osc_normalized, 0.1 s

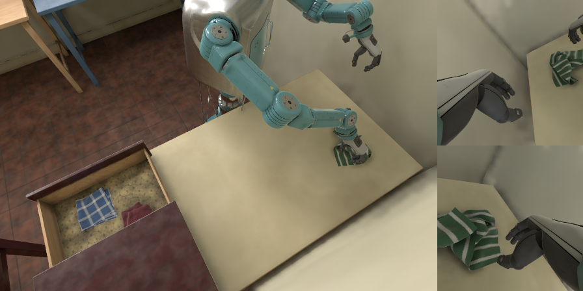R 635 -204 68, 0 0 -100, 96 -26 0, 40, tips 15 19 125, 21 74 126, 4 74 125. L 547 130 236, 0 0 -100, -100 9 0, 34, tips 15 -22 125, 21 -71 126, 4 -72 125. Base. Camera 356 -821 1005, -23 41 -89, 90 43 -3

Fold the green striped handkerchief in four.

[0.002, 0.003, -0.089, 0.001, -0.006, 0.000, 0.16, 0.000, 0.000, 0.000, 0.000, 0.000, 0.000, 0.000, 0.000, 0.000, 0.000, 0.000, 0.000, 0.000, 0.000, 0.000, 0.28, 0.000, 0.000, 0.000, 0.000, 0.000, 0.000, 0.000, 0.000, 0.000, 0.000, 0.000, 0.000]
